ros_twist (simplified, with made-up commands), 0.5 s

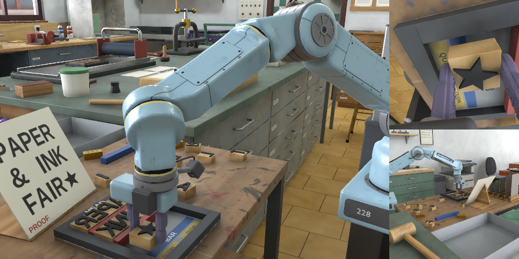R 670 -244 44, -1 0 -100, 19 -98 0, 41. Base. Camera 1044 132 388, -74 -60 -30, -63 78 0

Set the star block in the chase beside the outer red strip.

twist: {linear: {x: 0.008, y: 0.000, z: -0.032}, angular: {x: 0.00, y: 0.00, z: 0.00}}
gripper: {position: 0.035}
cmd_vel: {linear: {x: 0.000, y: 0.000}, angular: {z: 0.000}}
